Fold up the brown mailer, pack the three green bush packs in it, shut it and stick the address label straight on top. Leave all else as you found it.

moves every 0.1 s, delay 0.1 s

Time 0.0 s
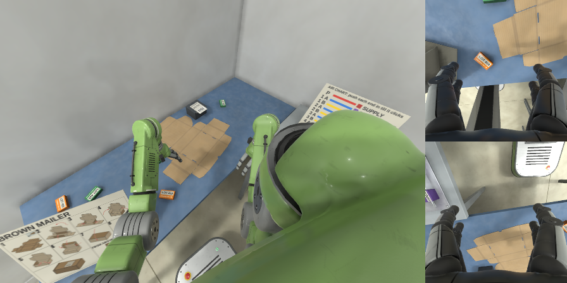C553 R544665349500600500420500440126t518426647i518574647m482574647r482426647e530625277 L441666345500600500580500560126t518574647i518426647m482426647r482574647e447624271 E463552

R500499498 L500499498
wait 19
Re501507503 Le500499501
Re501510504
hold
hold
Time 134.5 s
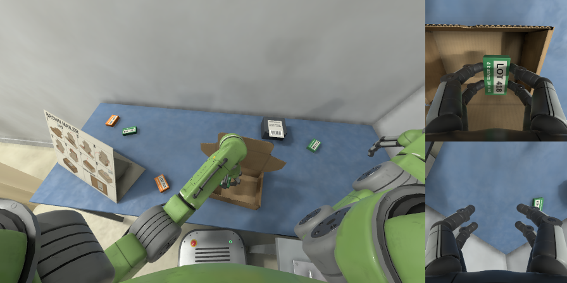C556 R657631322500600501437499578073t518455647i518544646m482545647r482455646e594587280 L513675318499600499403499526038t518527646i518473646m482473646r482527646e462618261 E498556

L498519499
L499509499
L498507499
R499499499 L499504499
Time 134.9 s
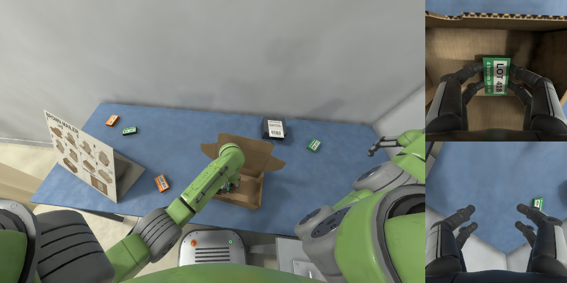C556 R657631322500600501437499578073t518455647i518544646m482545647r482455646e594587280 L513684318500600500403500526038t518527646i518473646m482473646r482527646e462620261 E498556

hold
hold
hold
L499499499t500491498i500513497m500513497r500487497
Lt500499500i500501500m500501500r500499500
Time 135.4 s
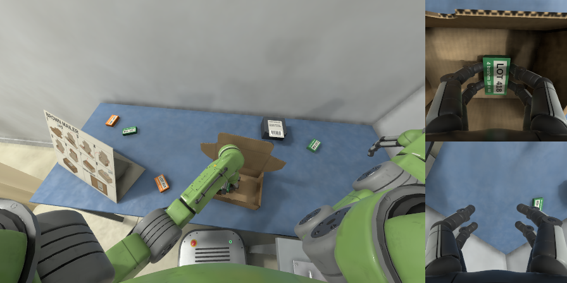C556 R657631322500600501437499578073t518455647i518544646m482545647r482455646e594587280 L513685318500600500403500526038t518527646i518473646m482473646r482527646e461621261 E498556

L499499499t500501500i500499500m500499500r500501500
Lt500502500i500499500m500499500r500501500
Lt500502500i500498500m500498500r500502500
Lt500502500i500498500m500498500r500502500
Lt500506500i500493500m500493500r500507500
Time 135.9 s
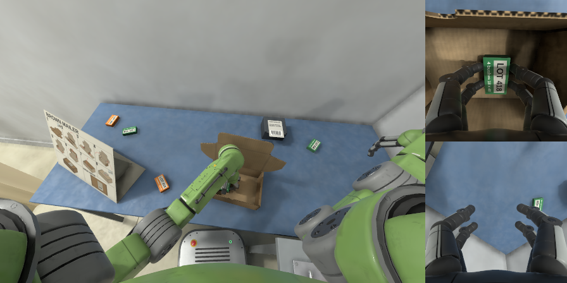C556 R657631322500600501437499578073t518455647i518544646m482545647r482455646e594587280 L513685319500600500403500526044t518530647i518470647m482470647r482530647e461621261 E498556

Li500494500m500494500r500505500
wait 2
Lr500501500
hold
L499487499
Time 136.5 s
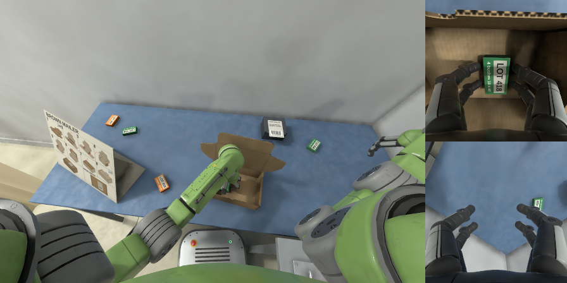C556 R657631322500600501437499578073t518455647i518544646m482545647r482455646e594587280 L513685319500600500403500526055t518536647i518464647m482465647r482535647e461621261 E498556

Re501499501 L499465499e501494501
L496449500500501500500
L490446502500502500500
L488459503500502500500
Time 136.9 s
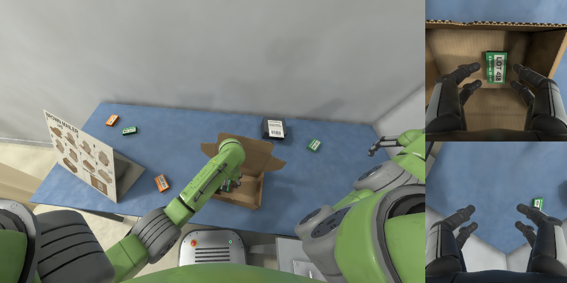C556 R657631322500600501437499578073t518455647i518544646m482545647r482455646e594587280 L513673319500600500404500526056t518536647i518464647m482464647r482536647e461618261 E498556

L492479501
L497494500499501501500
hold
hold
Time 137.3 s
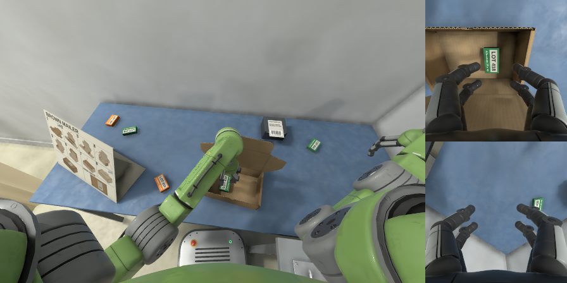C556 R657631322500600501437499578073t518455647i518544646m482545647r482455646e594587280 L510662320500600500404500528056t518536647i518464647m482464647r482536647e461613261 E498556

hold
L478496505500505500500t500505500i500495500m500495500r500505500
L456493511500510500500t500509500i500491500m500491500r500510500
L445494515500512500500m500491500r500509500
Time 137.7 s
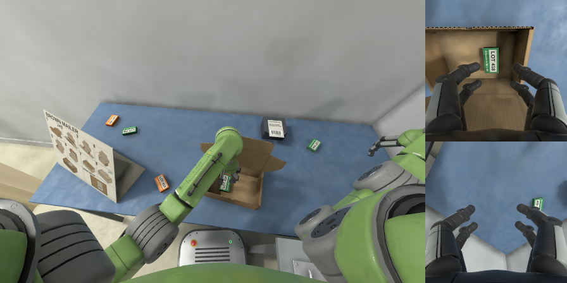C556 R657631322500600501437499578073t518455647i518544646m482545647r482455646e594587280 L507662320500600500405500531057t518536647i518464647m482464647r482536647e459613261 E498556

L444498515500512500500
L444500516500512500500
L445500516500513501500
L445500516500513501500
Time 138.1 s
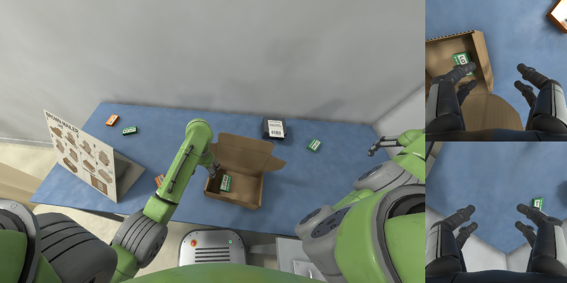C556 R657631322500600501437499578073t518455647i518544646m482545647r482455646e594587280 L485660327501600500412501547073t518544647i518456647m482455647r482545647e453614259 E498556

L444499516501513501500
L444500516501513501500
L445499517501513501500
L446500520500512501500
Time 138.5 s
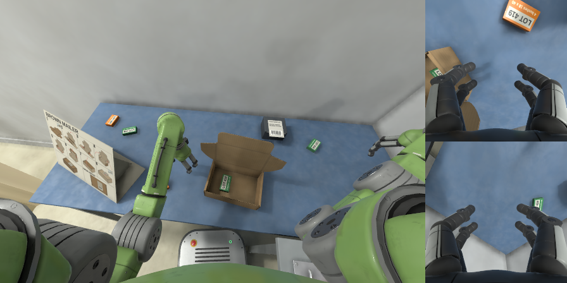C556 R657631322500600501437499578073t518455647i518544646m482545647r482455646e594587280 L462660334501600500422501562073t518544647i518456647m482455647r482545647e450616260 E498556

L448499525500512501500
L451499529501512501500
L453499532501512501500
L453499534501512501500
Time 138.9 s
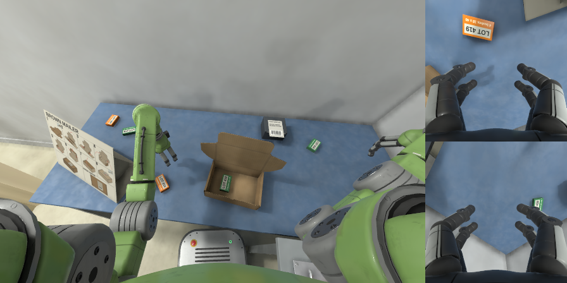C556 R657631322500600501437499578073t518455647i518544646m482545647r482455646e594587280 L441660344501600499434501575073t518544647i518456647m482455647r482545647e446617270 E498556

L453499534501512501500
L453499534501512501500
L453499534501512500500
L454498534502511500500
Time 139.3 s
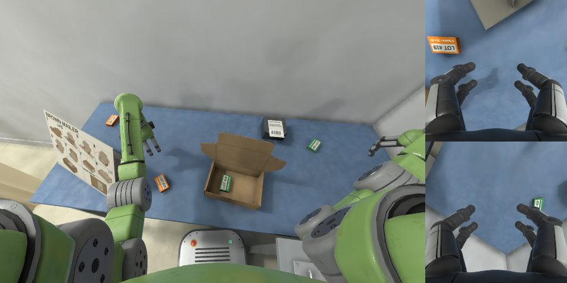C556 R657631322500600501437499578073t518455647i518544646m482545647r482455646e594587280 L422660358500600499448501585073t518544647i518456647m482455647r482545647e438615285 E498556

L453499534502511501500
L453499534502512501500
L455502533502512501500
L464515526502509501500
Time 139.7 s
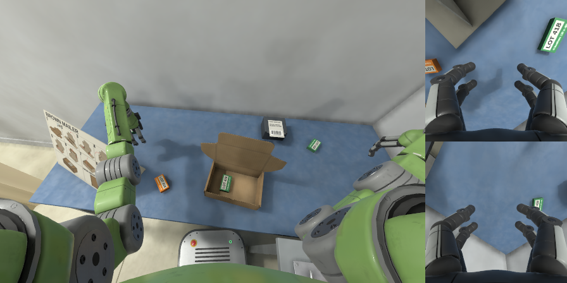C556 R657631322500600501437499578073t518455647i518544646m482545647r482455646e595587280 L403661372501600499463502593073t518544647i518455647m482455647r482545647e428609301 E498556

L474528518502506501500
L486523509502504501500
L495508503
hold
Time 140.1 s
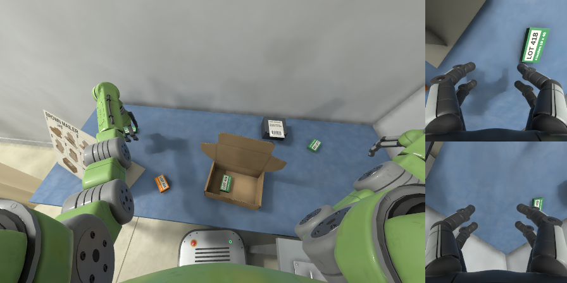C556 R658631321500600501437499578073t518455647i518544646m482545647r482455646e595587279 L392669380501600499472502596073t518545647i518455647m482455647r482545647e421604309 E498556

hold
hold
hold
hold
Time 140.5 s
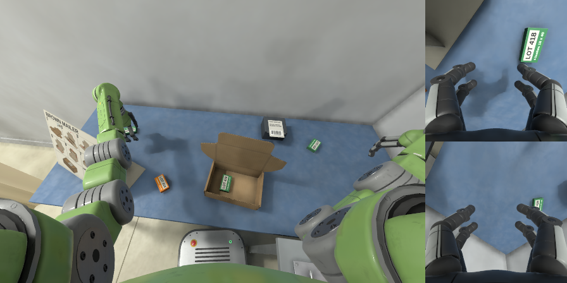C556 R657631322500600501437499578073t518455647i518544646m482545647r482455646e595587280 L392669381500600500473500596073t518545647i518455647m482455647r482545647e421605309 E498556

L500500500
hold
hold
hold
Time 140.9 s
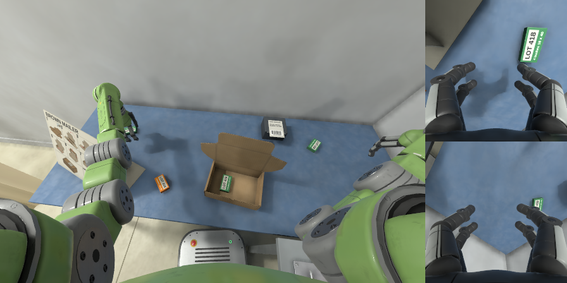C556 R657631322500600501437499578073t518455647i518544646m482545647r482455646e595587280 L392669381500600500473500596073t518545647i518455647m482455647r482545647e421605309 E498556

B501504498
B504515493
B509531487
B513544481
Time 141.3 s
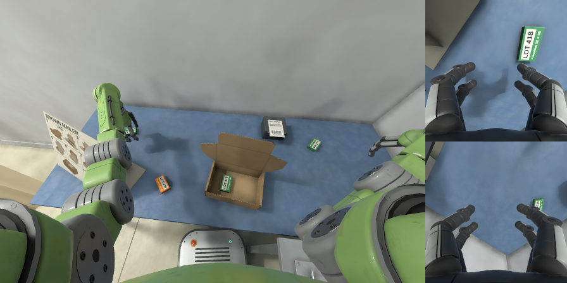C556 R656631322499600501437499578073t518455647i518544646m482545647r482455646e593587281 L391668381499600500473499596073t518545647i518455647m482455647r482545647e420605309 E498556

B515552478
B515553477
B513548479
B510535484
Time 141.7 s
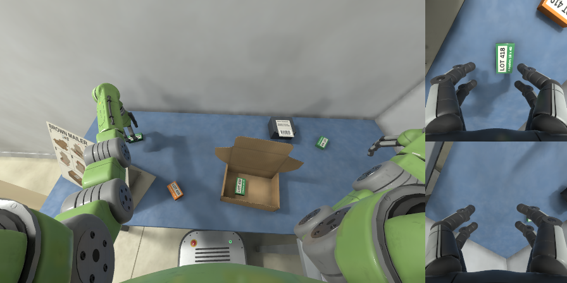C556 R658630322501600501437500578073t518455647i518544646m482545647r482455646e598587280 L393670381501600500473500596073t518545647i518455647m482455647r482545647e425604308 E498556

L507496497500500501500 B505519491
hold
hold
hold
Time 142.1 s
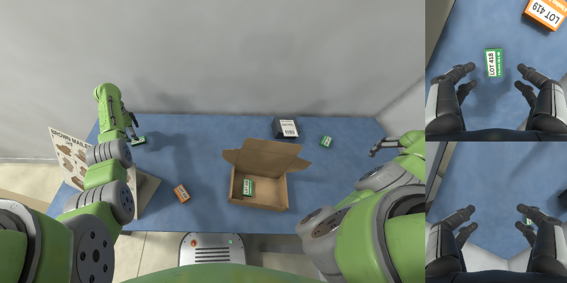C556 R659630321500600501437499578073t518455647i518544646m482545647r482455646e596587279 L393669380500600500473500596073t518545647i518455647m482455647r482545647e423605308 E498556

hold
hold
hold
hold
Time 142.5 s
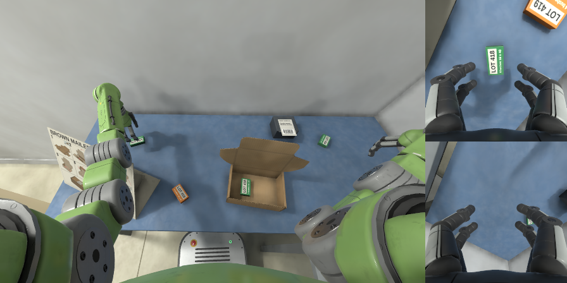C556 R657630322500600501437499578073t518455647i518544646m482545647r482455646e595587280 L392669381500600500472500596073t518545647i518455647m482455647r482545647e421605309 E498556

L501498499
hold
hold
L499499497
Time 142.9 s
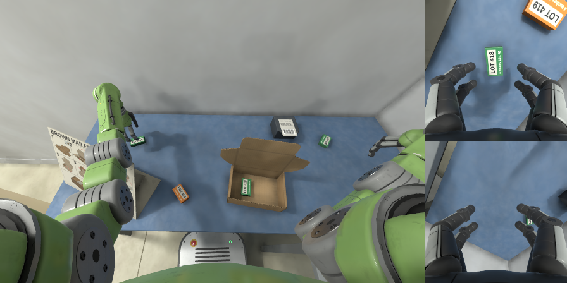C556 R657631321500600501437499578073t518455647i518544646m482545647r482455646e594587280 L392669381500600500473500596073t518545647i518455647m482455647r482545647e421605309 E498556

L497499496
hold
hold
hold
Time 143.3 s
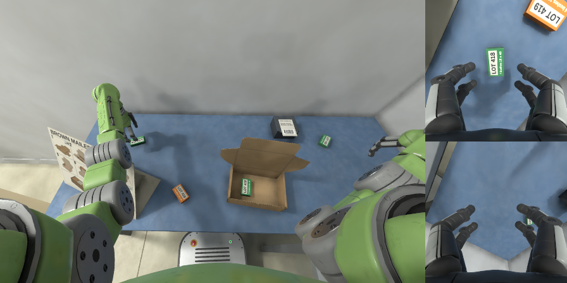C556 R657631322500600501437499578073t518455647i518544646m482545647r482455646e595587280 L392669380500600500473500596073t518545647i518455647m482455647r482545647e421605308 E498556

L500499499500499500500
hold
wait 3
L499499498
hold
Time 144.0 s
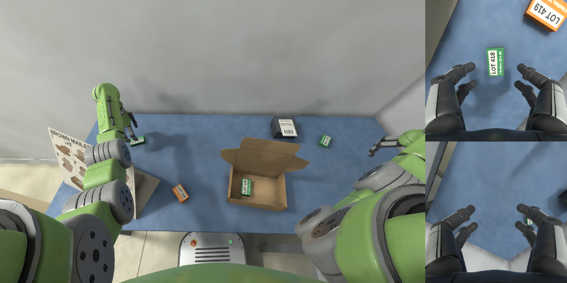C556 R657631322500600501437499578073t518455647i518544646m482545647r482455646e595587280 L392669380500600500472500596073t518545647i518455647m482455647r482545647e421605309 E498556

L499499498
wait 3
L500510497500498500500t500495500i500505500m500505500r500495500e500496499
L500521496500496500500
L500527495500496500500i500505500
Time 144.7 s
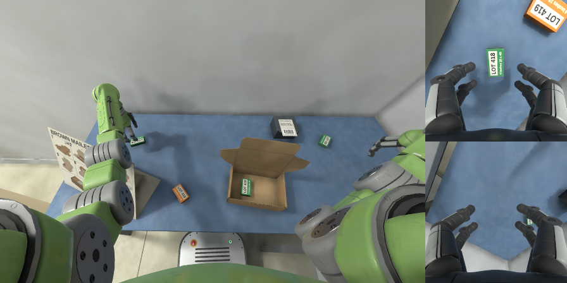C556 R657631322500600501437499578073t518455647i518544646m482545647r482455646e595587280 L392671380500600500471500596072t518544647i518456647m482455647r482544647e421605308 E498556

L499527496501497500500t500495500i500505500m500505500r500495500
L500526497501498500500t500495500i500505500m500505500r500495500
L500523498t500495500i500505500m500505500r500495500
L500514499t500495500i500505500m500505500r500495500
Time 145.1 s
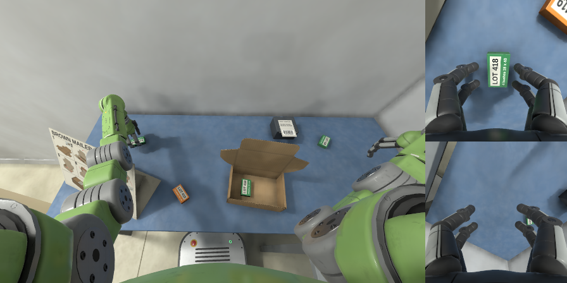C556 R657632322500600501437499578073t518455647i518544646m482545647r482455646e595588280 L392683379500600500466500594059t518537647i518462647m482462647r482538647e421608308 E498556

Lt500495500i500505500m500505500r500495500
Lt500495500i500505500m500505500r500495500
Lt500494500i500505500m500505500r500495500
Lt500500499i500505500m500505500r500495500
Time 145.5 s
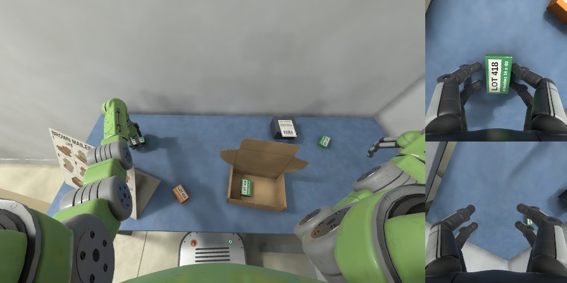C556 R657632321500600501437499578073t518455647i518544646m482545647r482455646e595588280 L392687379500600500466500594048t518532647i518468647m482467647r482533647e421608309 E498556

Li500505500m500505500r500495500
Li500505500m500506500r500498500
Li500501500m500506500r500499500
Lt500499500i500502499m500502499r500497499
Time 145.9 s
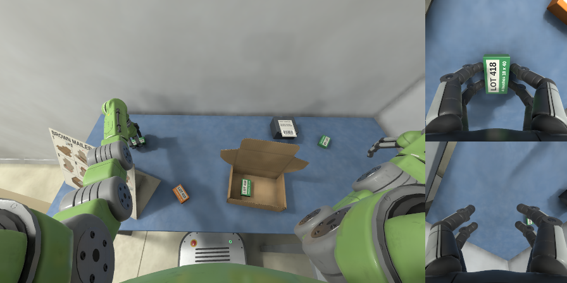C556 R657632322500600501437499578073t518455647i518544646m482545647r482455646e595588280 L392687379500600500466500594044t518532646i518472647m482473647r482530647e421608309 E498556

Lt500493499i500512497m500511497r500487497
L499500499t500486497i500521493m500520493r500478493
Lt500483496i500526491m500526491r500472491
L499495499m500525491r500473491
L500475499
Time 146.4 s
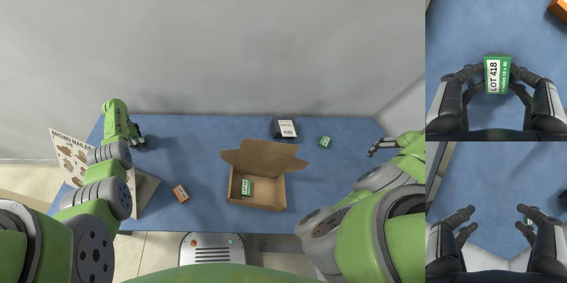C556 R657632322500600501437499578073t518455647i518544646m482545647r482455646e595588280 L392687379500600500466500594039t518529646i518474646m482475646r482529646e421608309 E498556

L501453499500499500500
L505442495500498500500
L512444490500497500500
L527460481500495500500
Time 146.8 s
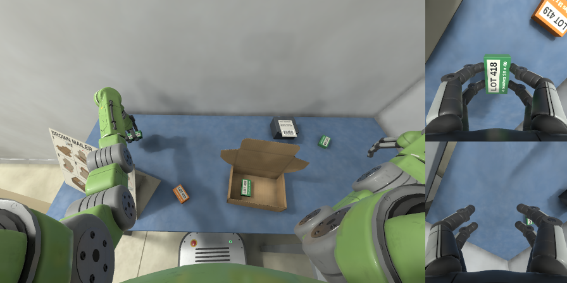C556 R658632321500600501437499578073t518455647i518544646m482545647r482455646e595588279 L393669377500600501464499593038t518528646i518474646m482475646r482529646e422607306 E498556

L540479473499492499500
L548493468498490499500e526518470
L549497468499489499500e526518471
L550500467499490499500
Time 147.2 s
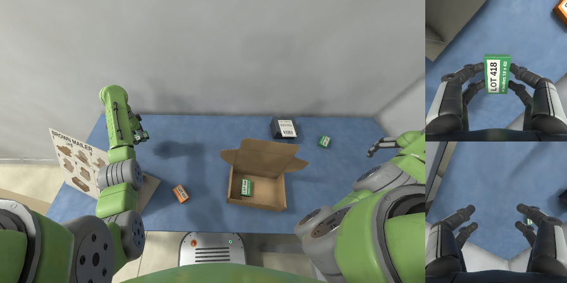C556 R657632322500600501437499578073t518455647i518544646m482545647r482455646e595588280 L409661367499600501454499589038t518528646i518474646m482475646r482529646e431613296 E498556

L550500467499490499500
L550502466498489499500
L549503466498489499500
L548503466498489498500
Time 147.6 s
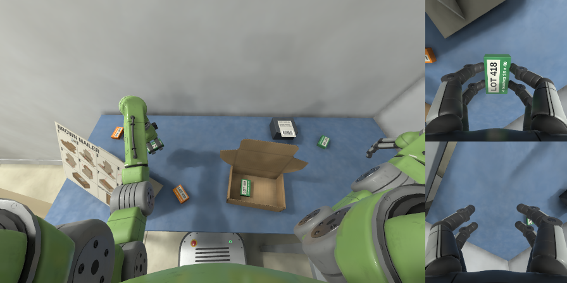C556 R657634322500600501437499578073t518455647i518544646m482545647r482455646e594589280 L430662355498600502440498580038t518528646i518474646m482475646r482529646e440619282 E498556

L548502466498489498500
L548501466499490499500
L549500467499490499500
L551500469499489499500
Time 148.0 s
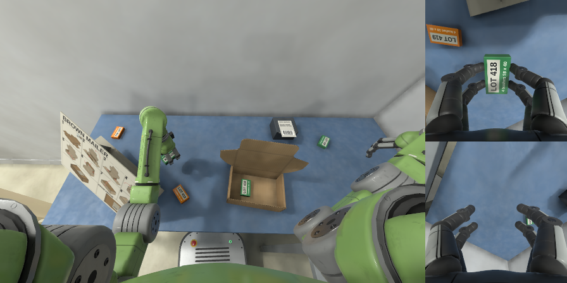C556 R657633322500600501437499578073t518455647i518544646m482545647r482455646e594588280 L450662341499600501429498571038t518528646i518474646m482475646r482529646e448619267 E498556

L554499472499489499500
L555499477499489499500
L556499480499488499500
L556499482500488499500
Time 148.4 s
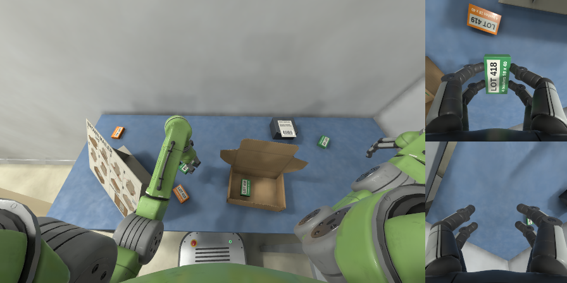C556 R657633322500600501437499578073t518455647i518544646m482545647r482455646e594588280 L472662331499600501419499558038t518528646i518474646m482475646r482529646e451617259 E498556

L557499483500489499500
L557499483500489498500
L557499483500488498500
L557499483500488499500
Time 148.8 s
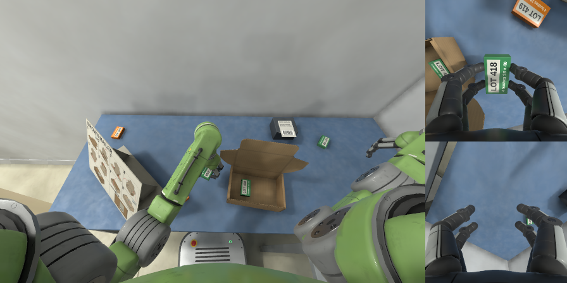C556 R657633322500600501437499578073t518455647i518544646m482545647r482455646e594588280 L499663324499600501409499542038t518528646i518474646m482475646r482529646e457614260 E498556

L557498483500488499500e523495511
L557498482500489499500e526496511
L556499483500489498500
L555505483500489498500
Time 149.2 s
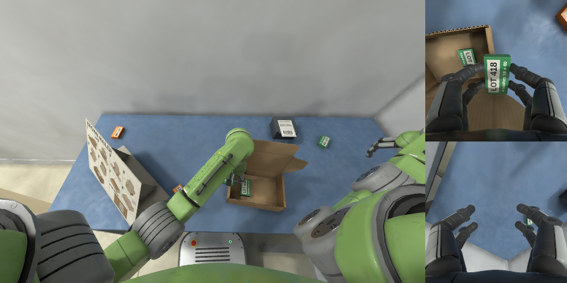C556 R657633322500600501437499578073t518455647i518544646m482545647r482455646e594588280 L519662318499600501404499529038t518528646i518474646m482475646r482529646e464612263 E498556

L550514484500490499500
L533531489500493499500
L515543494
L503537497
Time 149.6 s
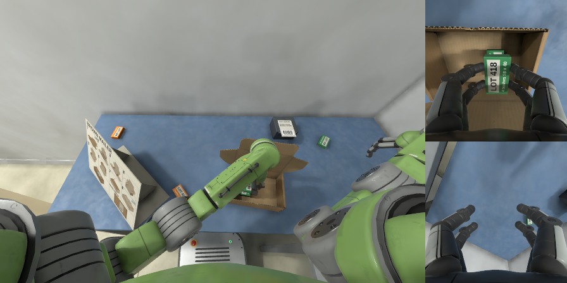C556 R657633322500600501437499578073t518455647i518544646m482545647r482455646e593588280 L536672313499600500401499517038t518528646i518474646m482475646r482529646e475611267 E498556

L500519499
L500508499
L499507498
L500504499
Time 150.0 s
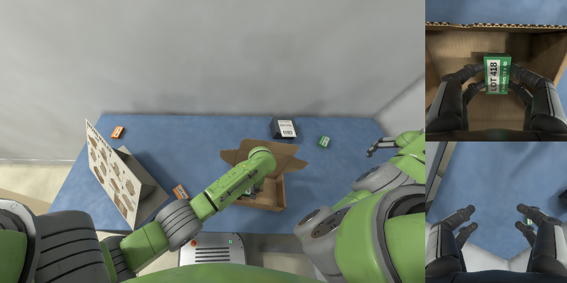C556 R657633322500600501437499578073t518455647i518544646m482545647r482455646e594588280 L537680313500600500401500517038t518528646i518474646m482475646r482529646e475616266 E498556

hold
L499499499
hold
L499499499t500488496i500519494m500519494r500480494
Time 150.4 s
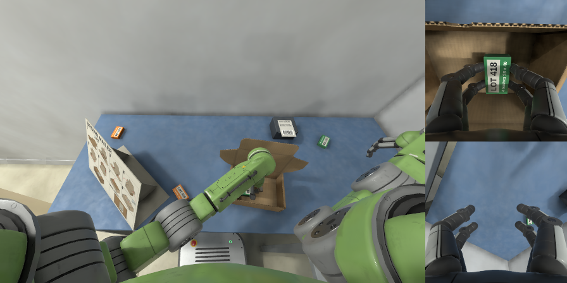C556 R657633322500600501437499578073t518455647i518544646m482545647r482455646e594588280 L537681313500600500401500517038t518528646i518474646m482475646r482529646e475616266 E498556

Lt500496499i500506499m500507499r500493499
L499499499t500501500i500499500m500499500r500501500
Lt500501500i500499500m500499500r500501500
Lt500502500i500498500m500498500r500501500
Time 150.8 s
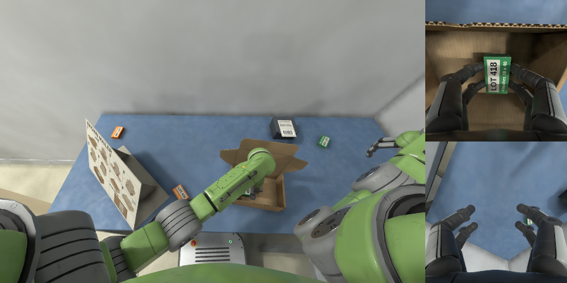C556 R657633322500600501437499578073t518455647i518544646m482545647r482455646e594588280 L537681313500600500401500517042t518530646i518473647m482473647r482530647e475616266 E498556

Lt500502500i500498500m500498500r500502500
Lt500506500i500493500m500493500r500505500
Li500493500m500492500r500505500
Lt500503501r500503500
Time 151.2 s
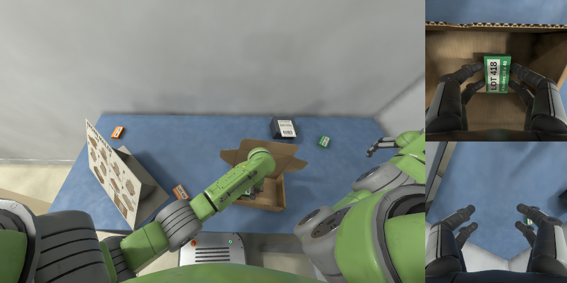C556 R657633322500600501437499578073t518455647i518544646m482545647r482455646e594588280 L537681313500600500401500517050t518534646i518469647m482469647r482534647e475616266 E498556

hold
hold
hold
L499496499
L499478499
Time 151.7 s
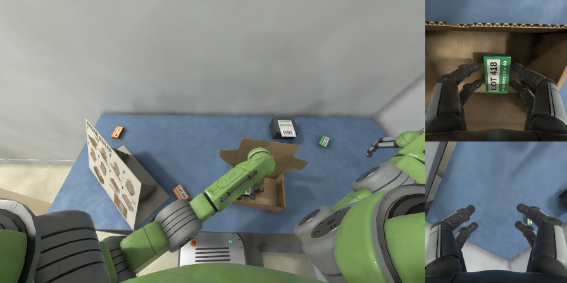C556 R657633322500600501437499578073t518455647i518544646m482545647r482455646e594588280 L537681313500600500401500517055t518536647i518465647m482464647r482535647e475616266 E498556

L497459499500499500500
L486453498
L476460498500498500500
L480477498
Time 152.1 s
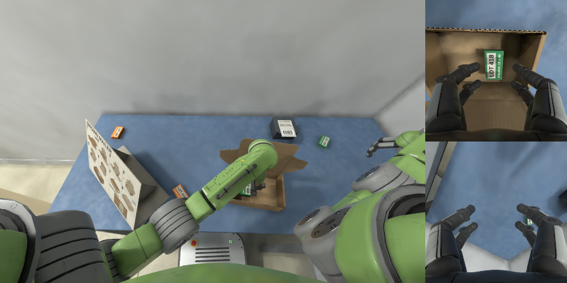C556 R657633322500600501437499578073t518455647i518544646m482545647r482455646e594588280 L532664313501600501401501515055t518536647i518465647m482464647r482535647e471610264 E498556

L491491499
L498499500499500501500
hold
hold
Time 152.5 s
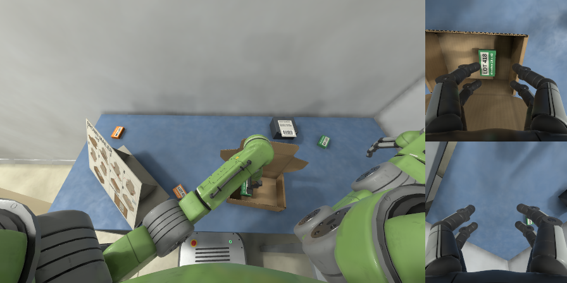C556 R657633322500600501437499578073t518455647i518544646m482545647r482455646e594588280 L531662313500600500401500515055t518536647i518465647m482464647r482535647e471609264 E498556

Re501499500 L478498498500498500500t500502500i500497500m500498500r500502500e487507493
L455498497500496500500t500508500i500492500m500492500r500508500
L444499496500496500500t500509500i500491500m500491500r500509500
L444499497500496500500
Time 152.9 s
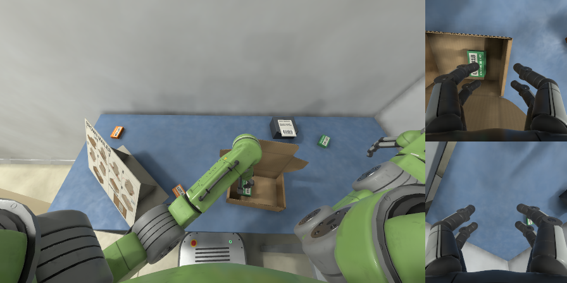C556 R657632322500600501437499578073t518455647i518544646m482545647r482455646e593587280 L519661312500600500401500511064t518540647i518461647m482461647r482539647e464611261 E498556

L445500497500496501500i500496500
L446500498500496501500
L446500498500496501500
L445500497500495501500
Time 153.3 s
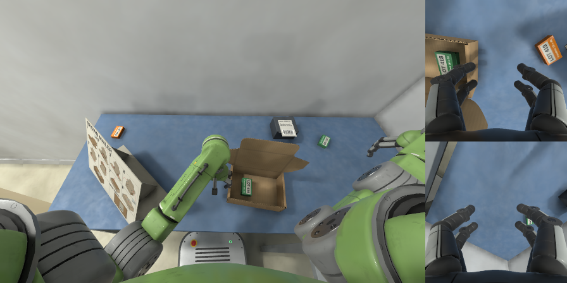C556 R657632322500600501437499578073t518455647i518544646m482545647r482455646e594587280 L497661312501600501400501506073t518545647i518455647m482455647r482544647e452611252 E498556

L445500497500495501500
L445500497500496501500
L445500497499496501500
L449500497499496501500
